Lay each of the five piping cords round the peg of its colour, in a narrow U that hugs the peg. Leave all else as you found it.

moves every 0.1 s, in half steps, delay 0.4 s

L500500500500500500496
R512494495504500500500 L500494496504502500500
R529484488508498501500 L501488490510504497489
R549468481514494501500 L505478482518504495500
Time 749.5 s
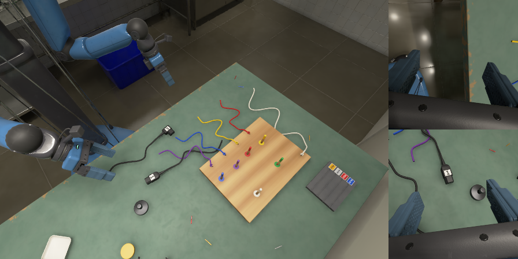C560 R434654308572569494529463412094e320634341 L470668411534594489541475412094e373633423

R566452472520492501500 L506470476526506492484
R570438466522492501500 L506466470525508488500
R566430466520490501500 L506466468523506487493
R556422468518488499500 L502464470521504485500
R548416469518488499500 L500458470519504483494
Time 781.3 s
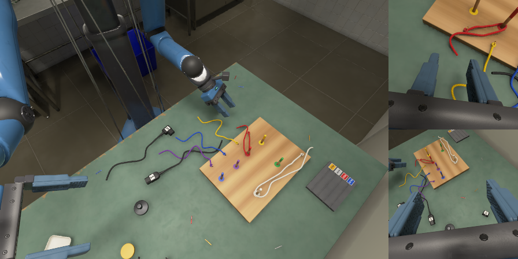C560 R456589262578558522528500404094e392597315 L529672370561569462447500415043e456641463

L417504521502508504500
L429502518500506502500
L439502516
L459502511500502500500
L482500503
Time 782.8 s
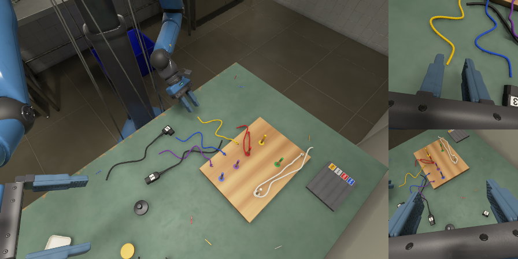C560 R456589263578558522527500404094e392597315 L500679374551572453433500426029e473633481

L509524491
L504514496
L502504500
hold
L498500500500502500471
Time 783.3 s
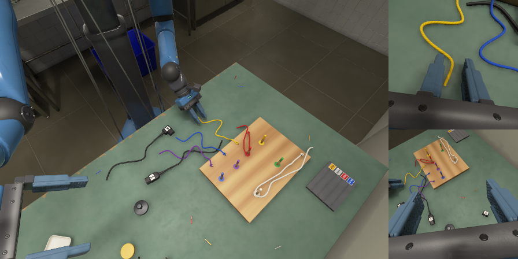C560 R456589263578558522527500404094e392597315 L506688368550572452430500428029e465637475

hold
hold
hold
hold
hold
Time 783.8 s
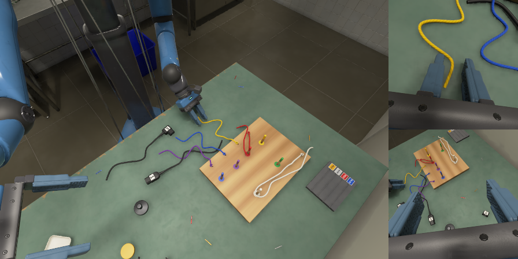C560 R456589263578558522527500404094e392597315 L506689368549572452430500429026e465637475

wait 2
L507472492498496498500
L517446477498492498500
L525444454498488498500
L532450434498486496500
L537454420498486496500
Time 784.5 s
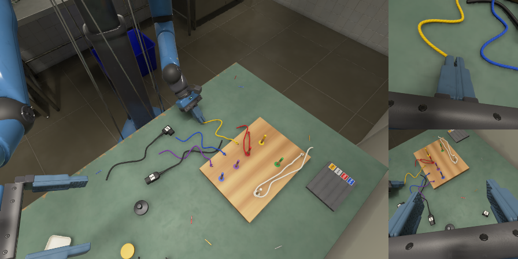C560 R456589263578558522527500404094e392597315 L507686367550572451431500428003e465637475

L539456415498486496500
L539458415496486494500
L541460419496488496500
L548468431498488498500
L559480444500488496500
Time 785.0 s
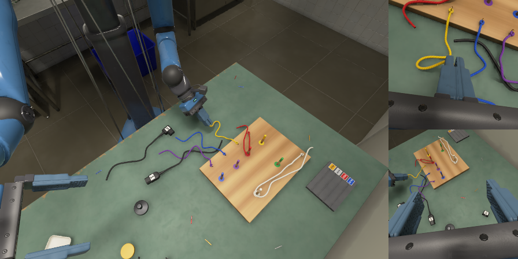C560 R456589263578558522527500404094e392597315 L515674351557569456439500421003e468645452

L576494467498488496500
L592504490498488498500
L597506512498488498500
L594504526498486498500
L587500513500488498500
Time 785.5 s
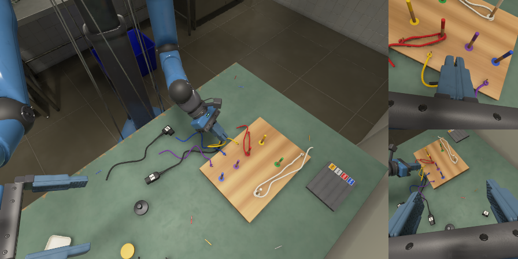C560 R456589262578558522527500404094e392597315 L532666332565566463450500413003e473647428

L579500487500488498500
L570500466500488498500
L564500460500490498500
L561500480500490498500
L559498512498490498500
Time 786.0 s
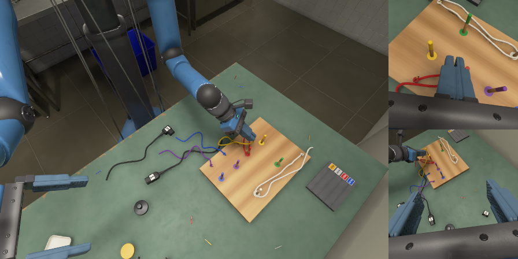C560 R456589263578558522527500404094e392597315 L557667333570565470461500408003e479646419

L555498541498492500500
L546498557500490500500
L514498565500490500500
L480500565500490500500
L449504553500488500500
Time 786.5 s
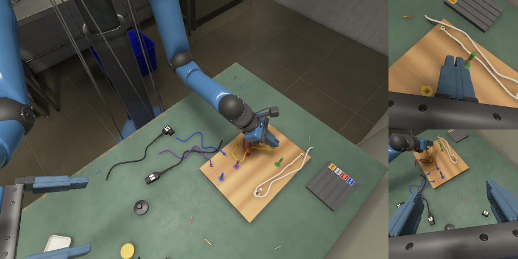C560 R456589262578558522527500404094e392597315 L573667330573564477469500405003e487643411

L428506539502488502500
L415510515502488502500
L405514494500486502500
L403520482500486502500
L403526482500486502500
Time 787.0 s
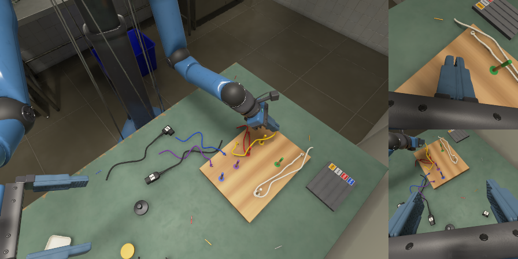C560 R456589263578558522527500404094e392597315 L567667347575565485480500402003e480646421

L411540486500488504500
L419552489500488504500
L435548494500488502500
L450540497500492502500
L462530496500494502500
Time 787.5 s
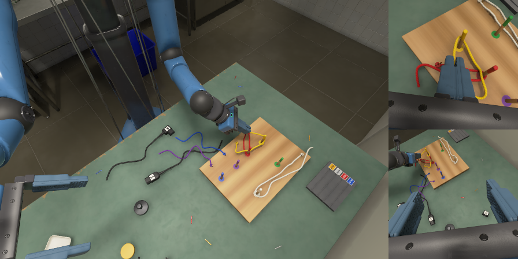C560 R456589262578558522527500404094e392597315 L544673344575566493491500400003e475646424

L472520498500494500500
L484510497
hold
L496500500
hold
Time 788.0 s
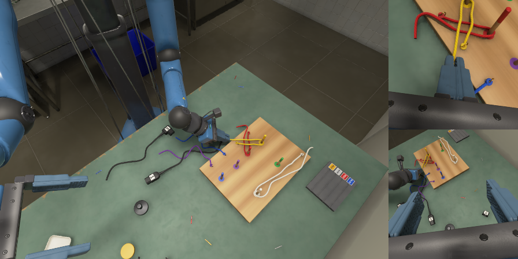C560 R456589263578558522527500404094e392597315 L528684343575567500501500400003e473646422

hold
L492500501
L490500501
hold
hold
hold
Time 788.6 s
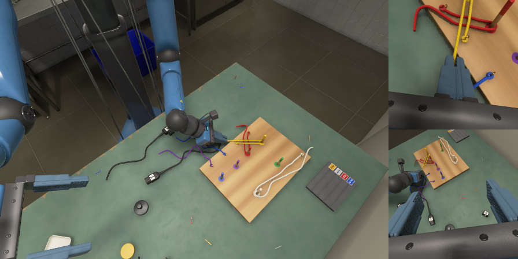C560 R456589263578558522527500404094e392597315 L528685343575566501501500400003e473646422

L498498500500500500500
hold
hold
hold
hold
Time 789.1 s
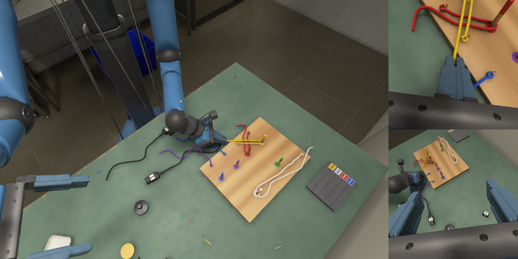C560 R456589263578558522527500404094e392597315 L528685343575566501501500400003e473646422

L500498500500500500500
hold
hold
hold
hold
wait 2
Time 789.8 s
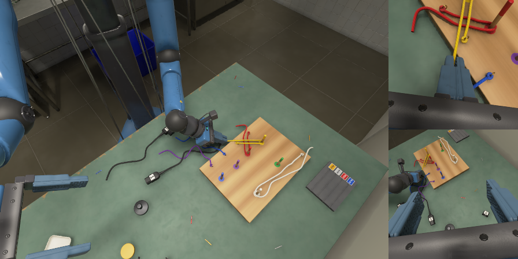C560 R456589263578558522527500404094e392597315 L528685343576565501501500400003e473646422

hold
L500498500500500500520
hold
hold
hold
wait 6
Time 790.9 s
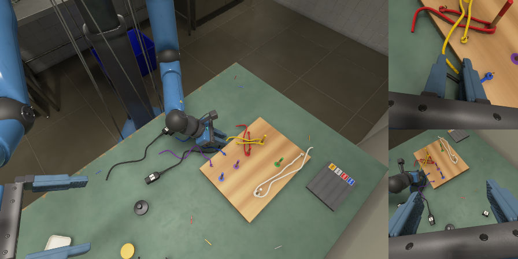C560 R456589263578558522527500404094e392597315 L528685343576565501501500400023e473646422

L500502502500502504500
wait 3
L482482499500508500500
L464464500500518500508
L454454503500526502500
L450452505500532502519
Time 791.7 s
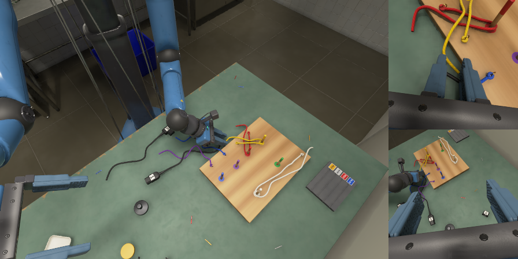C560 R456589263578558522527500404094e392597315 L528685343574567500501500400023e473646422

L443464512500534500500
L435480518500532500519
L431492524502532500500
L432498526502534500500
L432502526500534502500
